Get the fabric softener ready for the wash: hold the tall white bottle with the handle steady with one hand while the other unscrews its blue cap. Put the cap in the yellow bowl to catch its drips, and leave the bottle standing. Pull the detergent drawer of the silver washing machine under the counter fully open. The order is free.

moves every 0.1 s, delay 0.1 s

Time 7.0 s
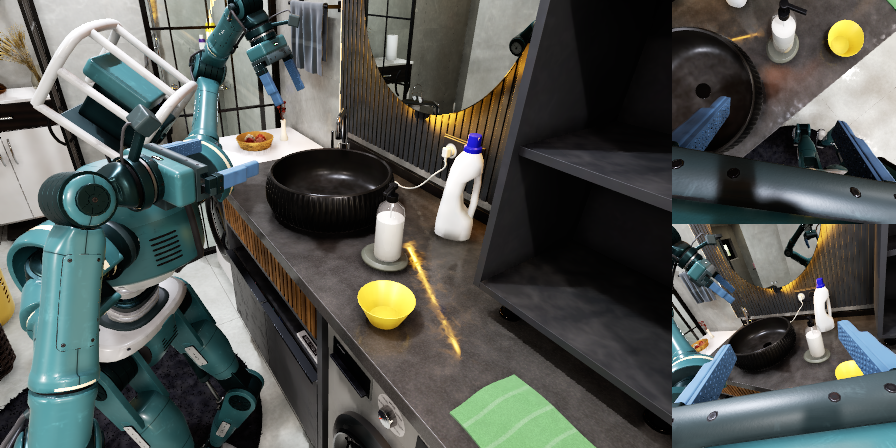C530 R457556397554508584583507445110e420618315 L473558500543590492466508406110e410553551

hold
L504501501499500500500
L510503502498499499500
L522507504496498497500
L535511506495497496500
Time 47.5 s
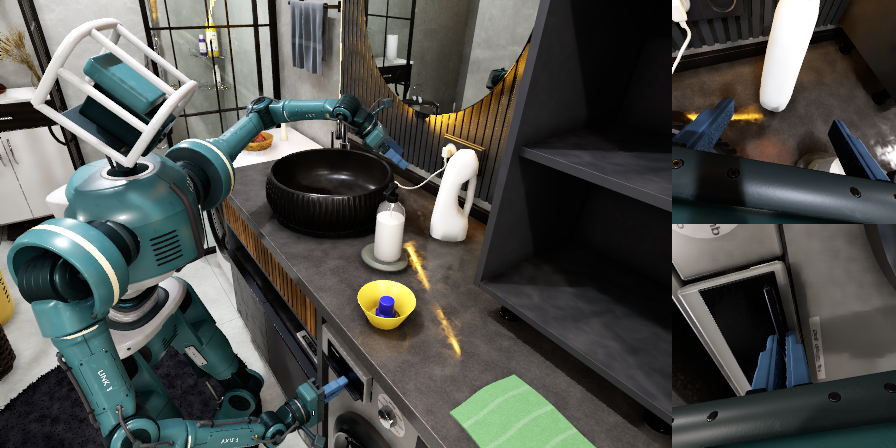C530 R506718420580501560499600500007e404678359 L550608526576565499498500400102e444587564

R470497482
R470497482
R469497482
R468497481
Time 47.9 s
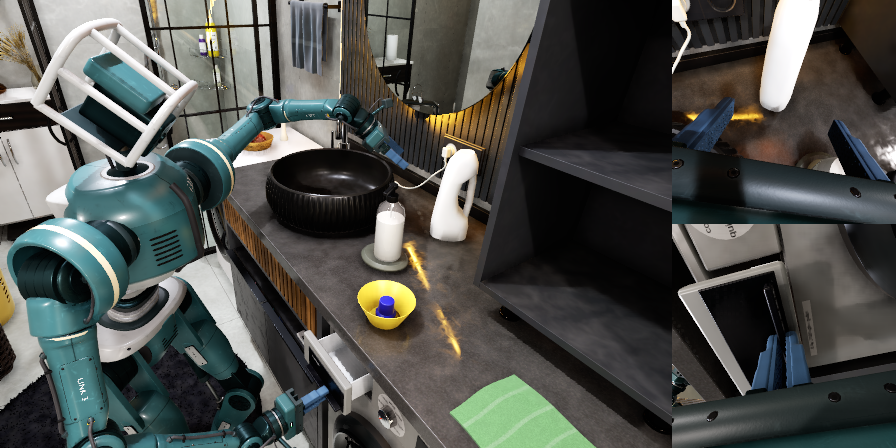C530 R493718412580501560499600500007e392677352 L550608526576565499498500400102e444587564

R467497481
R468497481
R472497483
R475497486
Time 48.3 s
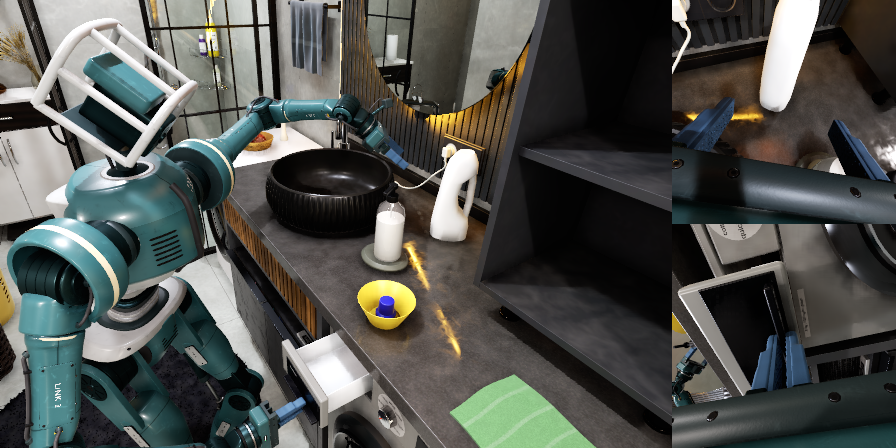C530 R480718404580501560499600500007e380673345 L550608526576565499498500400102e444587564

R480497488
R484497491
R489497494
R493497496
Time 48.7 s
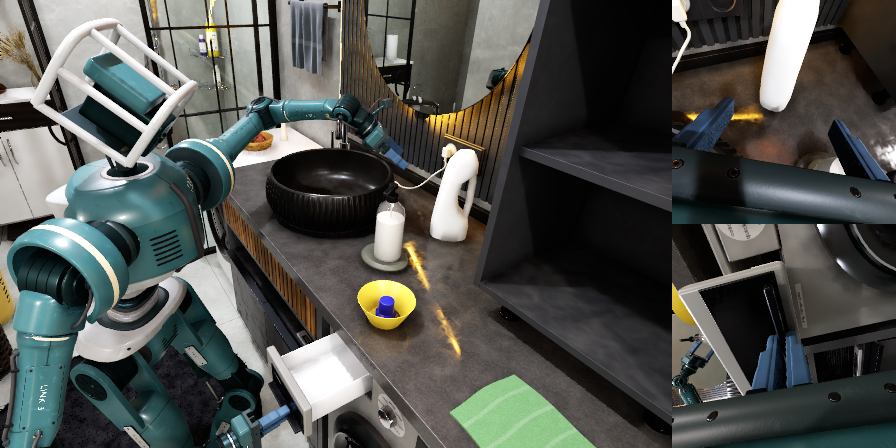C530 R473718400580501560499600500007e375671342 L550608526576565499498500400102e444587564

R495497497
R496497498
hold
L499499500
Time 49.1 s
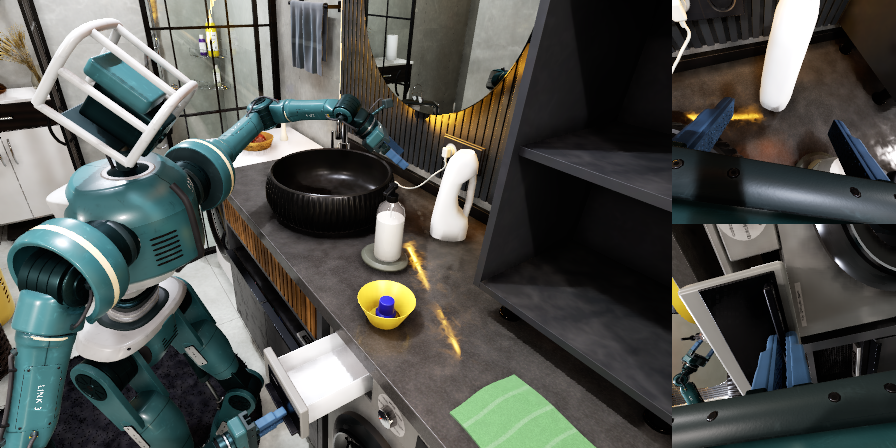C530 R472718400580501560499600500007e374670342 L550608526576565499498500400102e444587564

hold
hold
hold
R499500500500500500500
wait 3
R500500500500500500500
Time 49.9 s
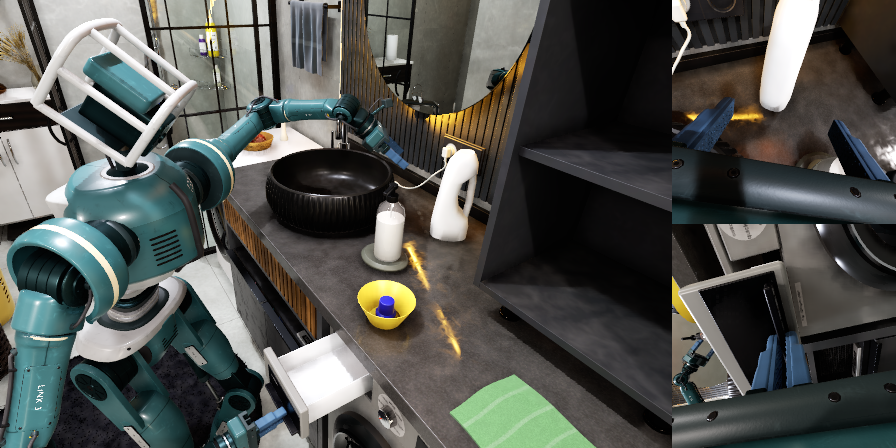C530 R472718400580500560499600500007e374671342 L550608526576565499498500400102e444587564

hold
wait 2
R500500500500500500523
hold
hold
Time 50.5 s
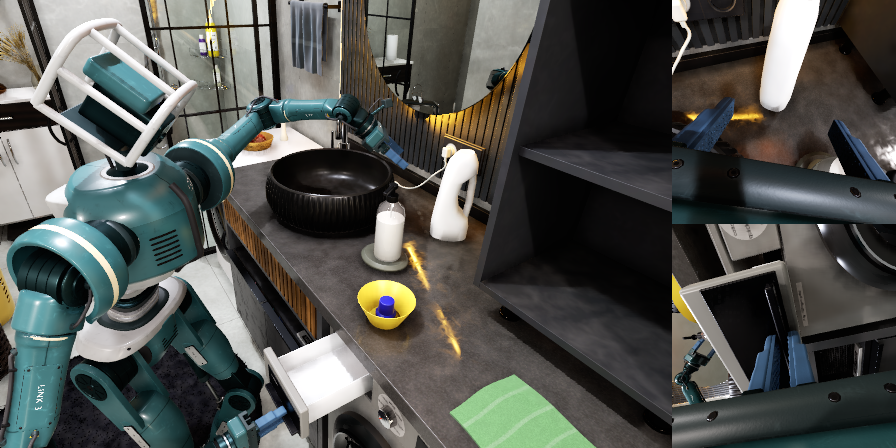C530 R472718400580500560500600501020e375671342 L550608526576565499498500400102e444587564

hold
hold
hold
R499500500
R496498498
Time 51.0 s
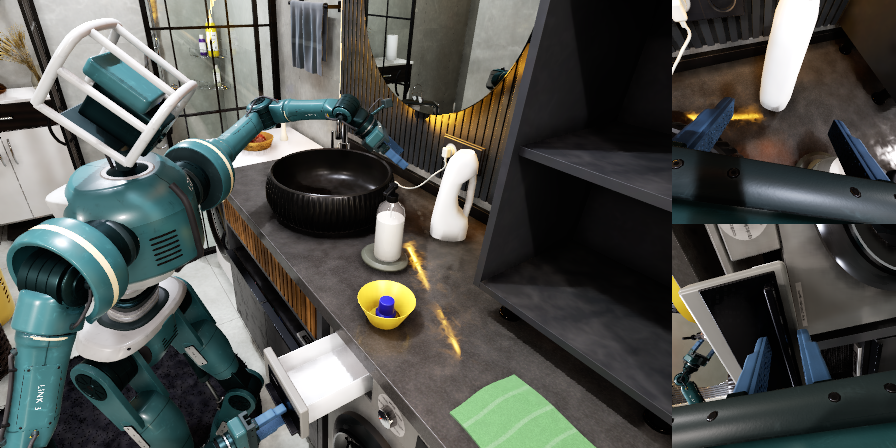C530 R472718400580500560499600500030e374671342 L550608526576565499498500400102e444587564

R493497495499500499500
R490498491
R488497488
R487495483
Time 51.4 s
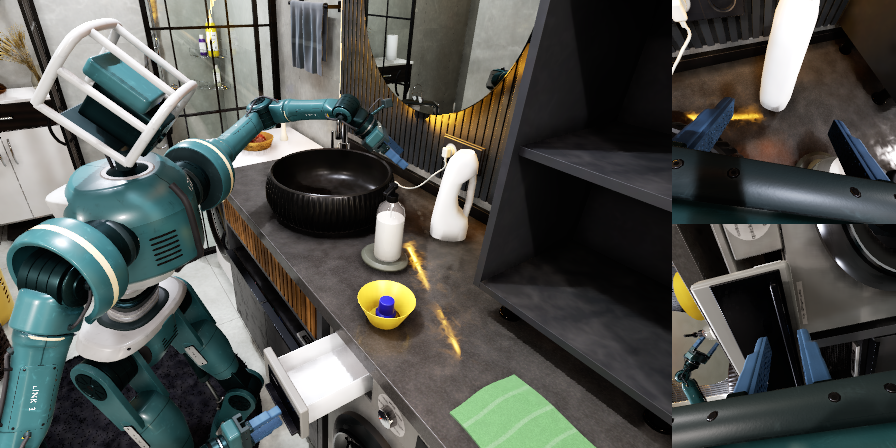C530 R468717396580500560500600499030e371668339 L550608526576565499498500400102e444587564

R488492478
R491491476
R493491478
R496493483
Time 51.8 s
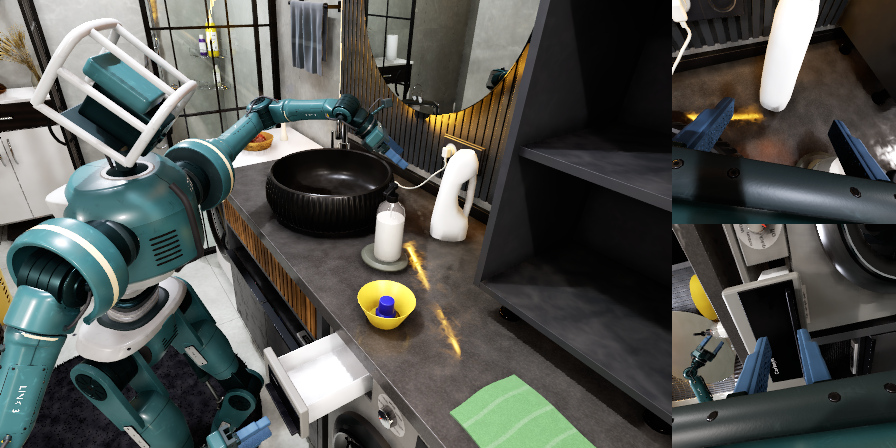C530 R464713387580500560500600499030e368663333 L550608526576564499498500400102e444587564

R498495490
R499497496
R500499498
hold
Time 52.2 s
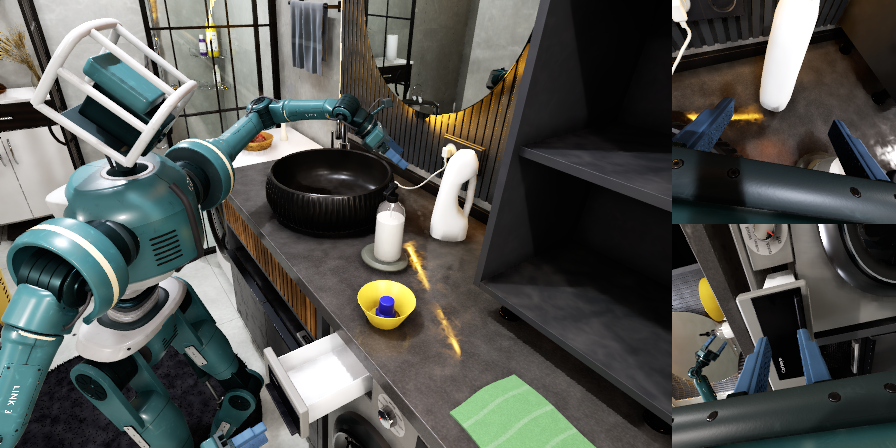C530 R463712384580500560500600499030e367661332 L550608526576565499498500400102e444587564

hold
hold
hold
hold
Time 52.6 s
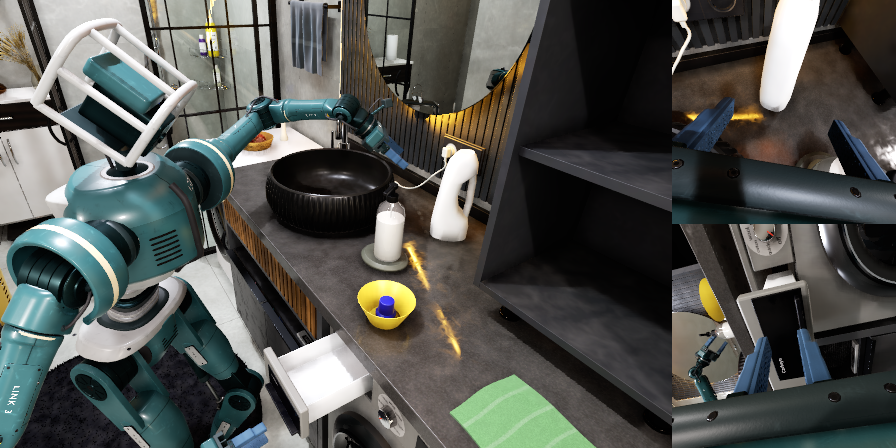C530 R463712384580500560500600499030e367661332 L550608526576565499498500400102e444587564

hold
hold
hold
hold
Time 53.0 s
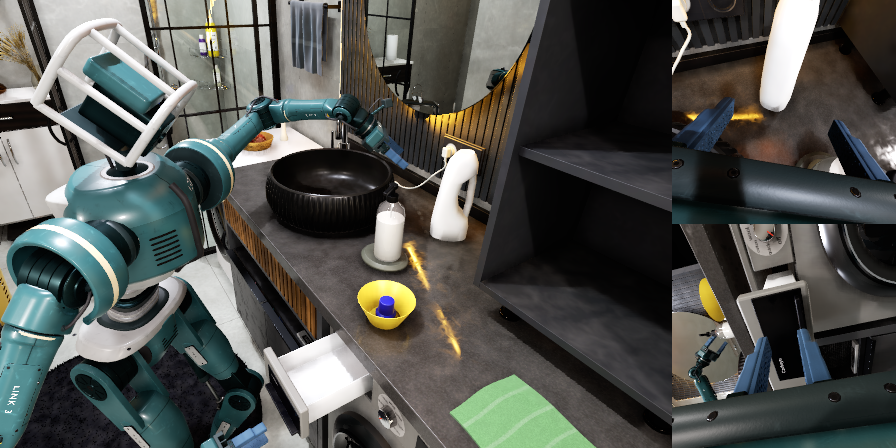C530 R463712384580500560500600499030e367661332 L550608526576565499498500400102e444587564

done
